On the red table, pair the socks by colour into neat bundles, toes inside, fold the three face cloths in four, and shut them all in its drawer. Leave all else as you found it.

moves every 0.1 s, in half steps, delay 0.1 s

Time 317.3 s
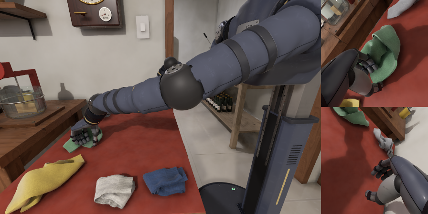C520 R487563450500600508400500498040t515520625i521574626m504575626r488575621l472576610e567545496 L424585384494600503589507455030t515476625i521431625m504431625r488430622l472428609e511517327

hold
Lt500499500
Li500500501m500499501
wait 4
Lt501498499m500498500
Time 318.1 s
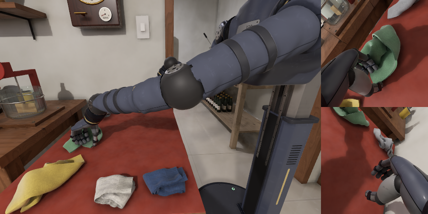C520 R487563450500600508400500498040t515520625i521574626m504575626r488575621l472576610e567546496 L424586384494600503589507455030t515476624i521431626m504431625r488430622l472428609e511517327

Li500499500
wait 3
L500510500498500496500
L500510500498500494500t501499501
L500510500498500494500
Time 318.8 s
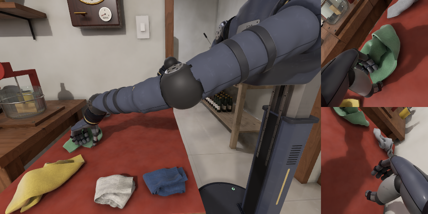C520 R487563450500600508400500498040t515520625i521574626m504575626r488575621l472576610e567545496 L424586384495600503589505455029t515475624i521431625m504431625r488430622l472428609e511517328

Lt500498501i500501500m500501501r500502500l500502500
Lt500495499i500504499m500501500r500507500l500507500
Lt500490498i500507499m500503500l500508500
Lt501488497i500508498m500504499r500505500
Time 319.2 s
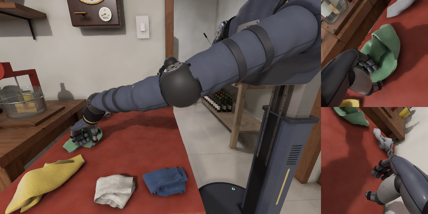C520 R487563450500600508400500498040t515520625i521574626m504575626r488575621l472576610e567546496 L423586384496600502589504455023t515471624i521434625m504432625r488436622l472433609e510516329

R500500500 L502508498
Lt501493498i500505499m500503500r500502500l500502500
Lm500503500
L502508496t500496499i500504500r500502500l500502500
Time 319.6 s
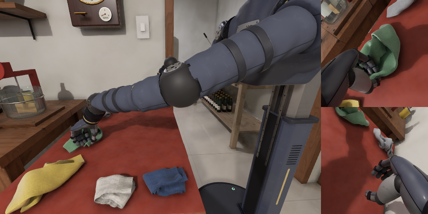C520 R487563450500600508400500498040t515520625i521574626m504575626r488575621l472576610e567546496 L423586384496600502589504455008t517461621i521440624m504436624r488439622l472437609e510516329

Lt500497499m500503500r500502500l500502500
Lt500497499i500504499r500502500
Lt500496499i500504499m500502500r500502500l500502500
L504510498m500502500r500502500
hold
Lt500496499i500504499r500502500l501501500
hold
Li500505499m500502500l500501500
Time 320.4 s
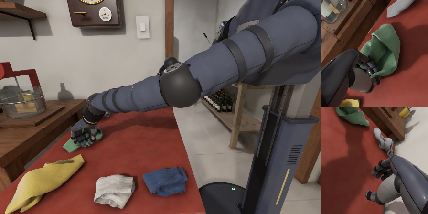C520 R487563450500600508400500498040t515520625i521574626m504575626r488575621l472576610e567545496 L423586384496600502589504455004t517460622i521442624m504440624r488443622l472441609e510516329

Lt500495499l500501500
hold
L502510498i499505499m500502500r500501500l500501500
Lt500494498i499506499l500502500
hold
L502510498m500503500r500501500
Lt500493498i500506498r500501500l500501500
Lr500502500
Li500506498l500501500
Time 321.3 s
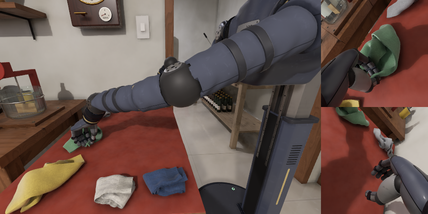C520 R487563450500600508400500498040t515520625i521574626m504575626r488575621l472576610e567545496 L423586384496600502589504455003t516460622i521443625m504442624r488446622l472444609e510516329

Lt500492497i500507498m500503499
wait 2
L504504498
L506498498
L506488496l500501500
L508476496r500501500
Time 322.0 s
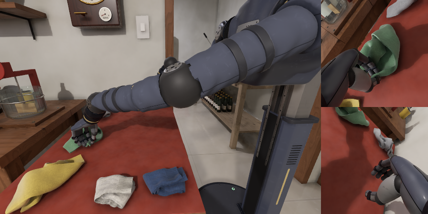C520 R487563450500600508400500498040t515520625i521574626m504575626r488575621l472576610e567546496 L424585384497600502589504455003t516460623i521443625m504442624r488446622l472444609e510516327

L508468498t500491497
L508468498
L504476498
L502484500
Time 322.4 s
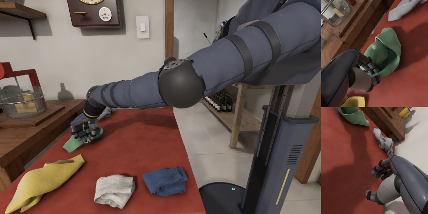C520 R487563450500600508400500498040t515520625i521574626m504575626r488575621l472576610e567545496 L426579383497600502589504455002t516460623i521443625m504442624r488447622l472445609e510514322

L502492500
hold
hold
hold
hold
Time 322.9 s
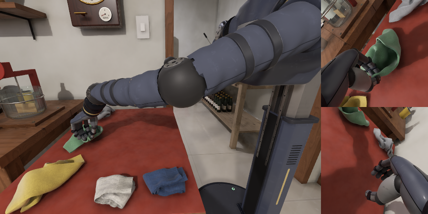C520 R487563450500600508400500498040t515520625i521574626m504575626r488575621l472576610e567545496 L426578383497600502589503455002t516460623i521443625m504442624r488447622l472445609e510514322

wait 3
L504492500
L510482501500500502500
L516466503502502504500
L524452505502502504500
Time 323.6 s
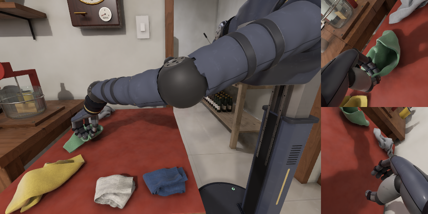C520 R487563450500600508400500498040t515520625i521574626m504575626r488575621l472576610e567545496 L428574383496600502589505455002t516460623i521443625m504442624r488447622l472445609e510513318

L531438508502502506500m500503499
L535432512504504508500e504478456
L537430512504504508500e504476458
L535430514504504508500i500508497e504478466
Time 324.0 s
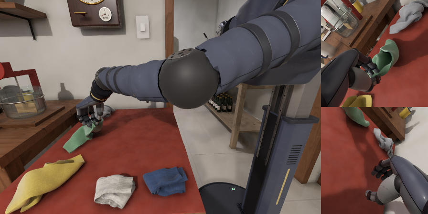C520 R487563450500600508400500498040t515520625i521574626m504575626r488575621l472576610e567546496 L434560386490599505588511453002t516460623i521443625m504443624r488447622l472445609e511509309

L533430516507504510500e504482472
L531428518507504510500
L531428522507506510500
L531430524507506512500
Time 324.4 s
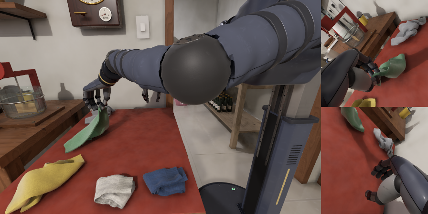C520 R487563450500600508400500498040t515520625i521574626m504575626r488575621l472576610e567545496 L441545390483598510585520451002t517459623i522443625m504443624r488447622l472445609e512505304

L531430526507506512500
L529430526507506512500
L523428525509508514500
L521428523509508514500e498480492
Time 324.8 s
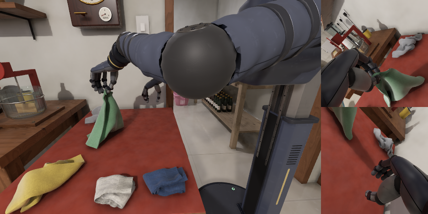C520 R487563450500600508400500498040t515520625i521574626m504575626r488575621l472576610e567545496 L447529395474595516580531449002t517459622i522443625m504443624r488447622l472445609e512503302

L519426519509508512500e496472492
L517424517509508512500
L515424515509508512500
L515424515509508514500
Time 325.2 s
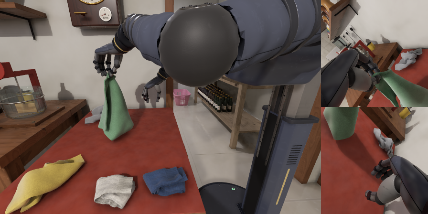C520 R487563450500600508400500498040t515520625i521574626m504575626r488575621l472576610e567546496 L450513400467591524574541446001t517459622i522443625m504443624r488447622l472445609e511497300

L511432511509506512500
L509440510509506510500
L504458506506506506500
L502474504504504504500
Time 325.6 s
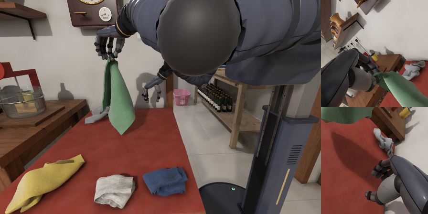C520 R487563450500600508400500498040t515520625i521574626m504575626r488575621l472576610e567545496 L452501402462587531568549446001t517459622i522443625m504443624r488447622l472445609e511494300

L500488502
L502496500500500502500
hold
L500500500
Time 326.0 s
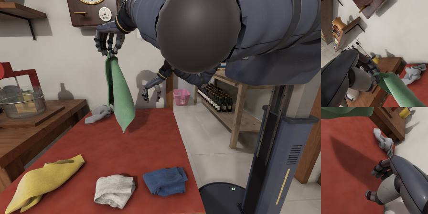C520 R487563450500600508400500498040t515520625i521574626m504575626r488575621l472576610e567545496 L452499402461586531567550446001t516459622i522443625m504443624r488447622l472445609e511494300

hold
hold
hold
hold
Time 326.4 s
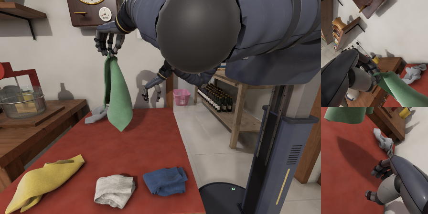C520 R487563450500600508400500498040t515520625i521574626m504575626r488575621l472576610e567545496 L452499402461586531567550446001t517459622i522443625m504443624r488447622l472445609e511494300

hold
hold
hold
hold
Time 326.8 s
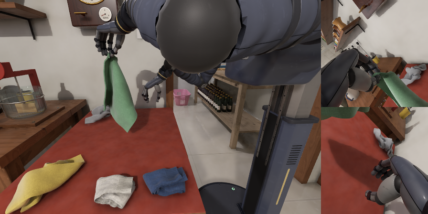C520 R487563450500600508400500498040t515520625i521574626m504575626r488575621l472576610e567545496 L452499402461586531567550446001t517459622i522443625m504443624r488447622l472445609e511494300

hold
hold
hold
hold
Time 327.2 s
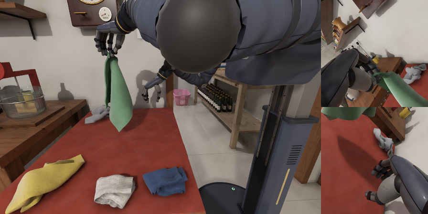C520 R487563450500600508400500498040t515520625i521574626m504575626r488575621l472576610e567545496 L452499402461586531567550446001t516459622i522443625m504443624r488447622l472445609e511494300

hold
hold
hold
hold
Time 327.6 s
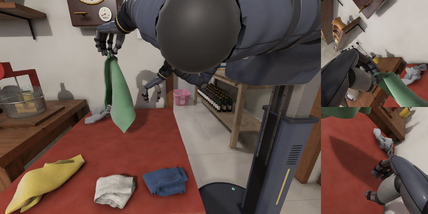C520 R487563450500600508400500498040t515520625i521574626m504575626r488575621l472576610e567545496 L452499402461586531567550446001t517459622i522443625m504443624r488447622l472445609e511494300

hold
hold
hold
hold
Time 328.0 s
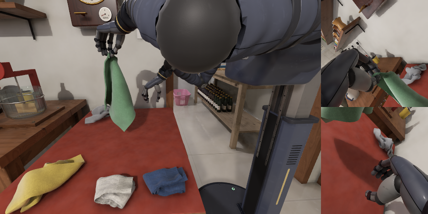C520 R487563450500600508400500498040t515520625i521574626m504575626r488575621l472576610e567545496 L452499402461586531567550446001t517459622i522443625m504443624r488447622l472445609e511494300

hold
hold
hold
hold
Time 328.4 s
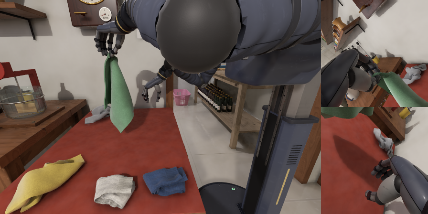C520 R487563450500600508400500498040t515520625i521574626m504575626r488575621l472576610e567545496 L452499402461586531567550446001t516459622i522443625m504443624r488447622l472445609e511494300

hold
hold
hold
hold
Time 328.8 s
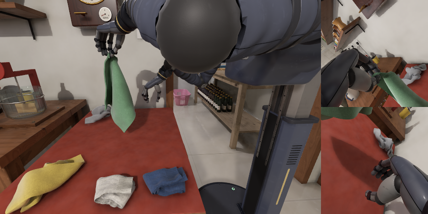C520 R487563450500600508400500498040t515520625i521574626m504575626r488575621l472576610e567545496 L452499402461586531567550446001t517459622i522443625m504443624r488447622l472445609e511494300

hold
hold
hold
hold
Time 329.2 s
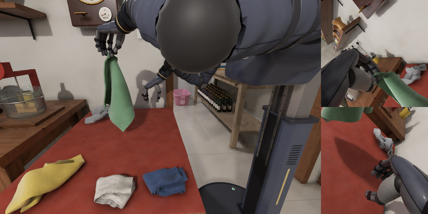C520 R487563450500600508400500498040t515520625i521574626m504575626r488575621l472576610e567545496 L452499402461586531567550446001t517459622i522443625m504443624r488447622l472445609e511494300

R502500502 L498498492500502498500
R504498506502500500500 L495498482498504498500
R509496512 L490500464496508496500e512480469
R513496515502500500500 L487500451496514494500
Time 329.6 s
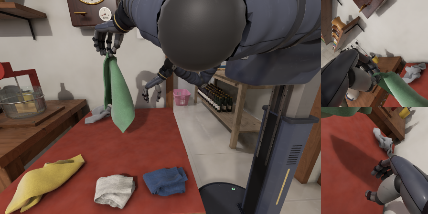C520 R488562452500600509400500498040t515520625i521574626m504575626r488575621l472576610e568545497 L451499399463588531566548443001t517459622i522443625m504443624r488447622l472445609e512492297

R515496519502500500500e517484523 L483498439496516492500
R517494519 L480498435494518492500
R517494521502500500500 L480500435492520492500
R517496521504500500500 L481498439492522492500
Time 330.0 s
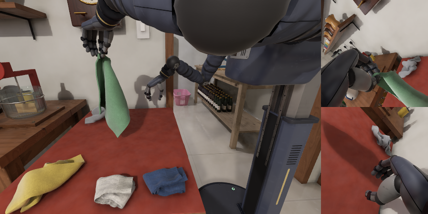C520 R491561455500599510400500498040t515520625i521574626m504575626r488575621l472576610e571542501 L448499387471590531562543434001t517459622i522443625m504443624r488447622l472445609e515489290

R517496521 L483498445494524494500
R517496519502500500500 L483498449494524494500
R517496519502500500500 L485500451492524494500
R517498519504500500500 L486498455492524494500
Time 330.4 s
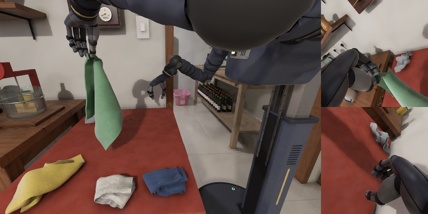C520 R495560460500599512400500498040t515520625i521574626m504575626r488575621l472576610e577539505 L444499374481593530550536421001t517459622i522443625m504444624r488447622l472445609e517488287

R517498519504500500500 L488500459492524494500
R517498517 L488500461490524497500
R517498517502500500500 L488498463490524497500
R517500517504500500500 L488500469492524496500
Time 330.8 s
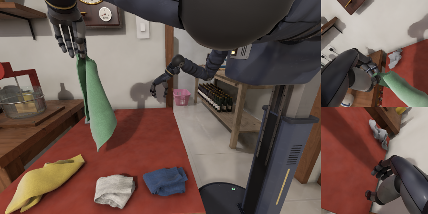C520 R499560464500599514400500498040t515520625i521574626m504575626r488575621l472576610e581536508 L441499365489596527536529411001t516459622i522443625m504444624r488447622l472445609e515487291

R517500517 L490508472492526496500
R517500515502500500500 L491518474492526498500
R515500511502500500500 L493530480492524498500
R513500509 L495538486494522498500
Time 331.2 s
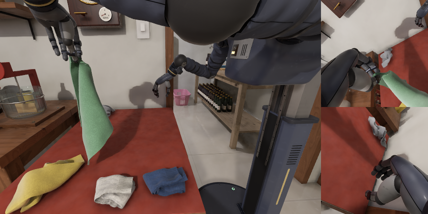C520 R502560467500599516400500498040t515520625i521574626m504575626r488575621l472576610e586533511 L439503360495597523519523405001t517459622i522443625m504444624r488447622l472445609e512486296

R508500508502500500500 L497532490494516498500i499508498
R504500506 L498520494496510500500
R502500502502500500500 L500508498l500501500
R502500500 Lt500491497i499508497r500501500
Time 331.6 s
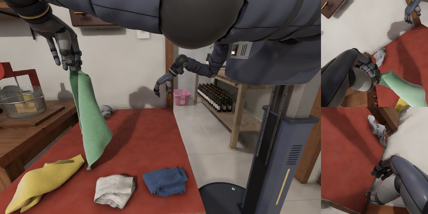C520 R503560468500598518400500498040t515520625i521574626m504575626r488575621l472576610e587532511 L439508358498598521510521403001t516460623i521444626m504444624r488447622l472445609e510487299

L500500498
hold
hold
hold
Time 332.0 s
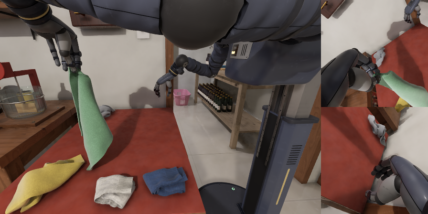C520 R503560468500598518400500498040t515520625i521574626m504575626r488575621l472576610e587532511 L439508358498598520511521403001t516459623i521443625m504444624r488448622l472446609e510487299

hold
Lm501502500
hold
Lt500490497
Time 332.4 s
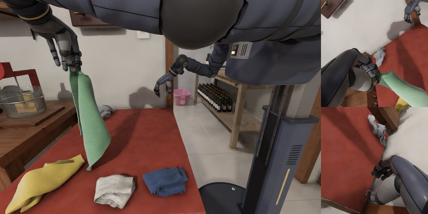C520 R503560468500598518400500498040t515520625i521574626m504575626r488575621l472576610e587532511 L439508358498598520511521403001t516460623i521443625m504444624r488448622l472446609e510487299

Ll500501500
Lr500501500
Li499509497
Lt500490496m500503499
